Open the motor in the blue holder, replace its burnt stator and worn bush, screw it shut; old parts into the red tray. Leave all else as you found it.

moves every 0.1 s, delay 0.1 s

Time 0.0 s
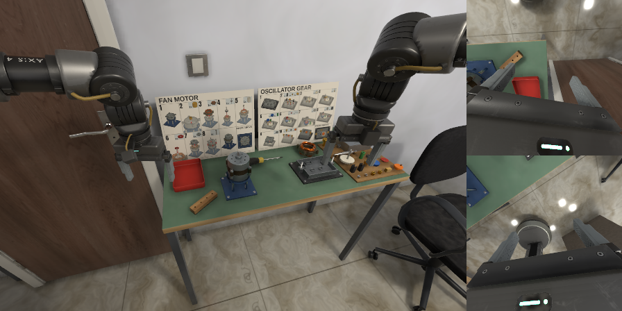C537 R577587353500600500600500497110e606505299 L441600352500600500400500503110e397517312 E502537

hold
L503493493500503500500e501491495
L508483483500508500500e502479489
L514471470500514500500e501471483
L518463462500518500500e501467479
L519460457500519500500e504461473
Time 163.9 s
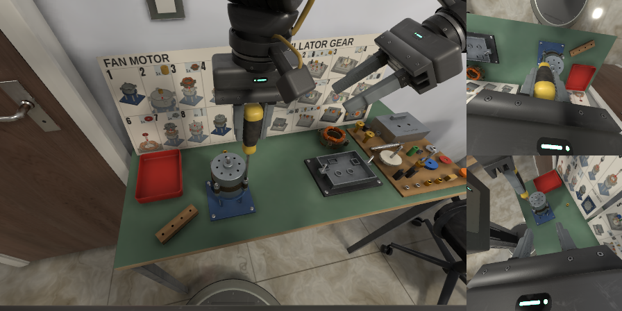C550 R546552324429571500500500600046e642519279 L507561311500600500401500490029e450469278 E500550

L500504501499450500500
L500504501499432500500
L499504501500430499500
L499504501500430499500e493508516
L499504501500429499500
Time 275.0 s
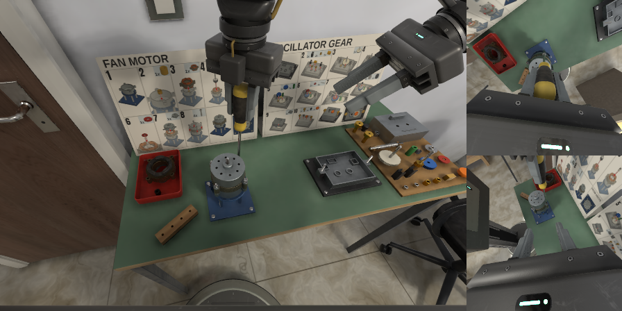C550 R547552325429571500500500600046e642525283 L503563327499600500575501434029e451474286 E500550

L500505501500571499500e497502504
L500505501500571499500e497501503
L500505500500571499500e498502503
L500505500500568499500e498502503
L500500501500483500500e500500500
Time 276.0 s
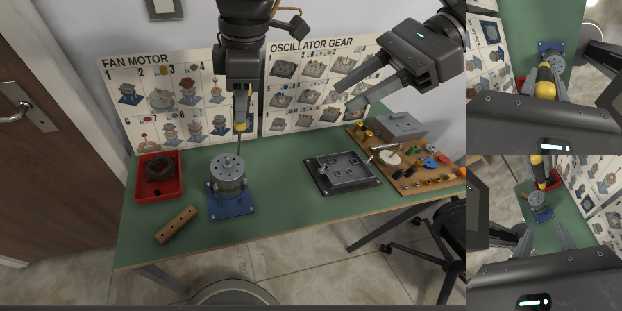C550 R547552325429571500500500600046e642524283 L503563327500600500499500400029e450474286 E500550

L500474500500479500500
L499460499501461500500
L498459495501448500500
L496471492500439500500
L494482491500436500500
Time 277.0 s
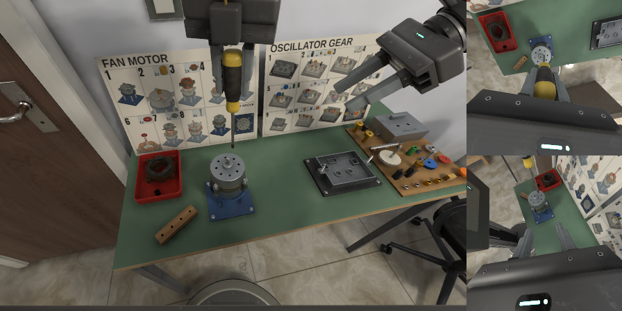C550 R547552325429571500500500600046e642524283 L498546320500600500600500500029e440473287 E500550

L488500483500436500500e481505509
L488500483499436500500e482502503
L488500482499436500500e484501501
L489501482499435500500e484499497
L490503484500436500500e485501501
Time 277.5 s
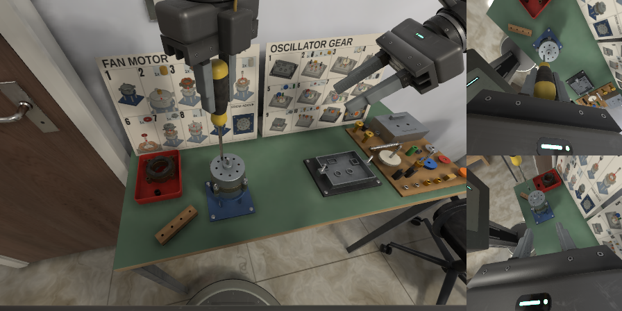C550 R547552325429571500500500600046e642525283 L493547312500600500551500586029e431474289 E500550

L492510488500436500500e488506508
L495517493500436500500e491509512
L497524497499439500500e495510513
L499525499499444500500e497512515
L500524499499459500500e498513516
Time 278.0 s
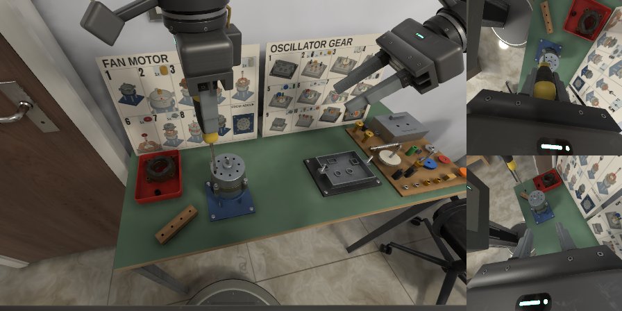C550 R547552325429571500500500600046e642525283 L490554308500600500453500588029e427478293 E500550

L500519499500475500500
L500511500500489500500
L500504500
hold
hold
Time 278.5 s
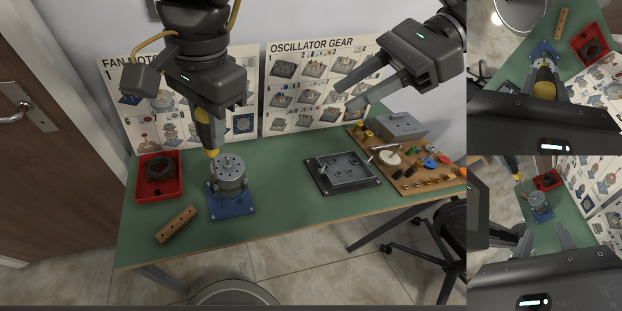C550 R547552325429571500500500600046e642524283 L490560308500600499428501570029e427481297 E500550

L499501499
L499503499501501500500
L499506499
L499507499500505500500
L500506500500525500500
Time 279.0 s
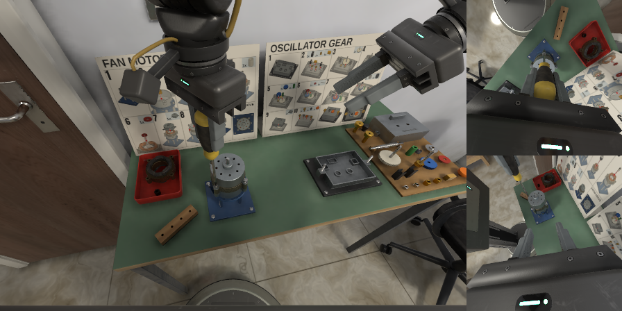C550 R547552325429571500500500600046e642524283 L490562307500600500430500571029e427482298 E500550

L500504500500549500500
L500504500500565500500e501496495
L500504501500569500500e501495493
L500504501500570500500e502495494
L500504501500570500500e502496495
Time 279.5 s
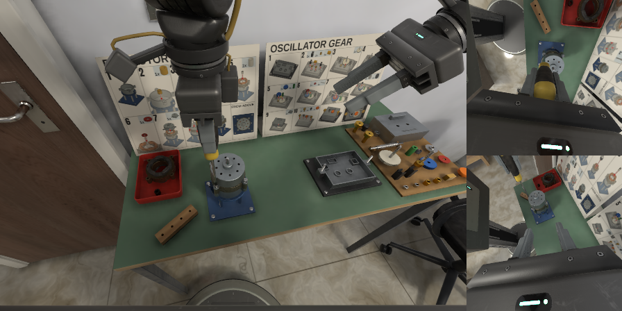C550 R547552325429571500500500600046e642525283 L490562308500600500516500599029e427480295 E500550

L500504500500570500500e502495495
L500504500500569500500e502495494
L500504500500570500500e503495494
L500504500500570500500e502496494
L500504500500570500500e503496494
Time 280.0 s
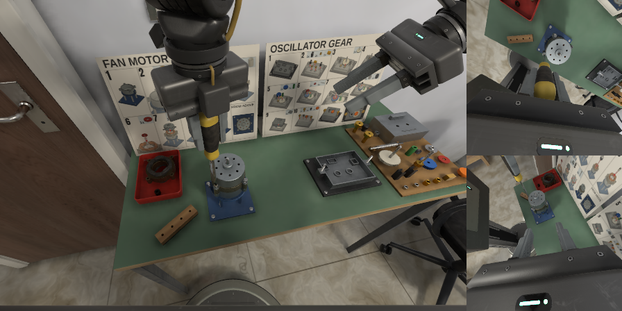C550 R547552325429571500500500600046e642525283 L490562308500600500596500528029e428477292 E500550

L500504500500569500500e503496494
L500504500500570500500e503496495
L500504500500570500500e503496495
L500504500500570500500e502496494
L500504500499570500500e503496493
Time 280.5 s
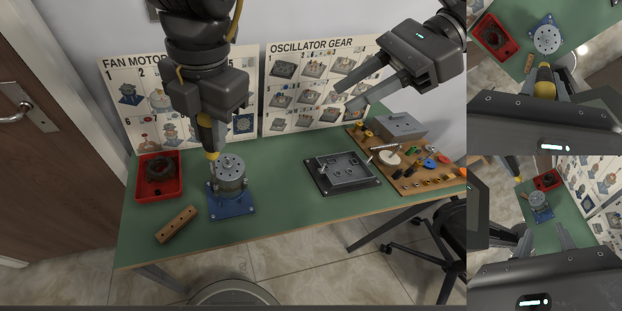C550 R547552325429571500500500600046e642525283 L490562307500600500567500426029e429474288 E500550

L500504500499570500500e503496493
L500504500499570500500e503496494
L500504499500570500500e503495494
L499503499500570500500e502495493
L499501500499570500500
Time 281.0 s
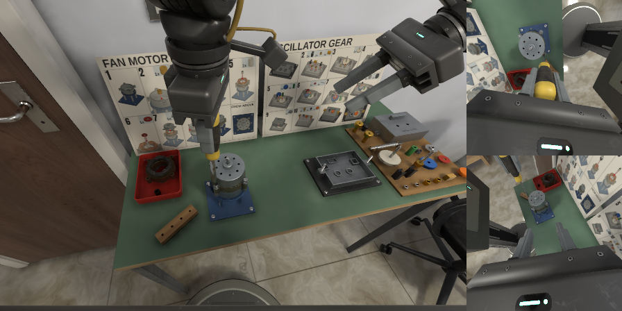C550 R547552325429571500500500600046e642525283 L490562307500600501462501408029e430471284 E500550

L499499500499562500500
L499497500499520500500e500497496
L499496499500472500500
L500496499500440500500
L500498500500432500500e497505508
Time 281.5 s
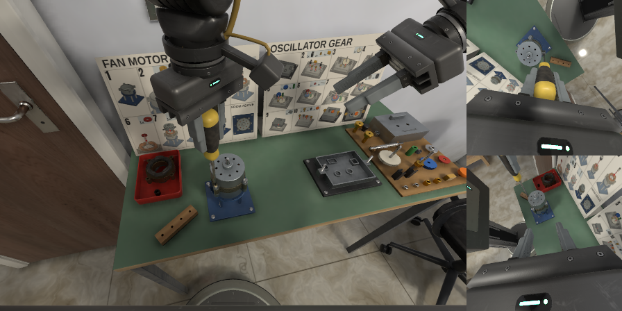C550 R547552325429571500500500600046e642525283 L490561307500600500451500413029e430471283 E500550

L500500501500431500500
L500500501500432500500
L500500500500432500500e497506508
L500500499500431500500
L500500499500431500500
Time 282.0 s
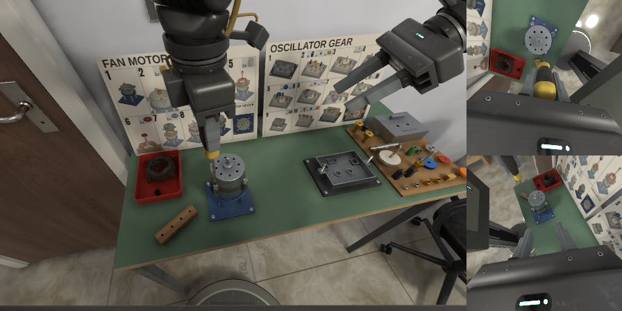C550 R547552325429571500500500600046e642524283 L490561307500600500557500418029e428474287 E500550

L500500500500431500500e498505508
L500500501500431500500
L500500500500430500500
L500500500500431500500e499506508
L500500500500431500500
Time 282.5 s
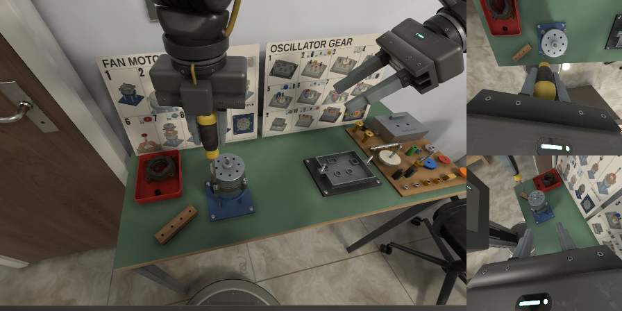C550 R547552325429571500500500600046e642525283 L490561307500600500599500516029e427477291 E500550

L500499500500431500500
L500499500500430500500e499506508
L499500500500430500500
L499500500500431500500
L500500499499431500500e500506507
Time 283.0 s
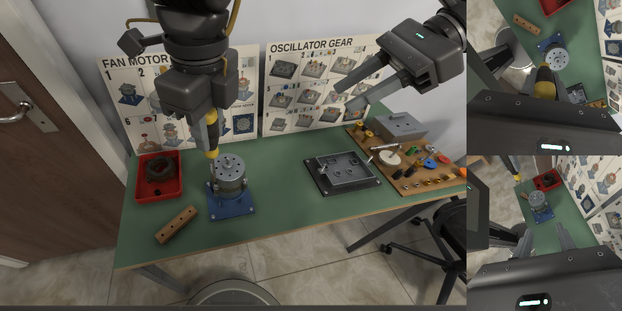C550 R547552325429571500500500600046e642525283 L490561307500600500528499596029e427480295 E500550

L500500500499431500500
L500500500500431500500
L500500500500435500500e500505506
L499499500500456500500
L500500499500480500500
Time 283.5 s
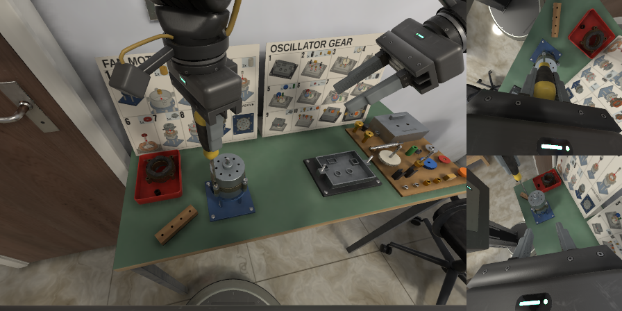C550 R547552325429571500500500600046e642525283 L490561307500600500433500574029e427482298 E500550

hold
L500500500500499500500
hold
hold
hold
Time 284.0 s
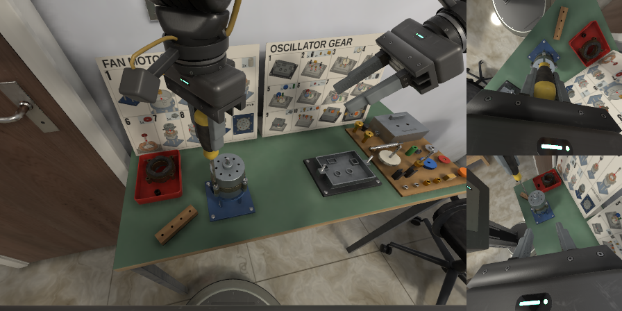C550 R547552325429571500500500600046e642525283 L490561307500600500429500571029e427482298 E500550

L500502500
L500506500
L500507500
hold
hold
L500504500500525500500
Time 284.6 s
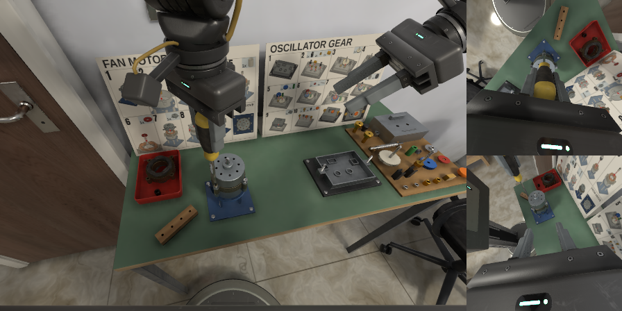C550 R547552325429571500500500600046e642525283 L490562308500600500429500571029e427483299 E500550

L499504500500550500500
L499504500500567500500e501495494
L499504500500570500500e501494493
L500504500500570501500e502494493
L500504500500570501500e503496495
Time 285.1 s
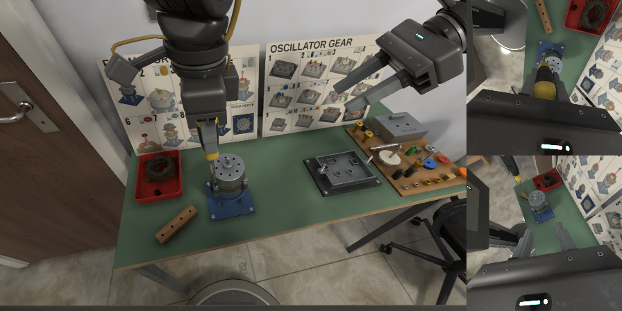C550 R547552325429571500500500600046e642525283 L490562308501600500505500600029e427480296 E500550

L500504501500570501500e502496495
L500504501500570500500e501496495
L500504500500570500500e502495494
L500504500500570500500e502495494
L500504500500570500500e502495494
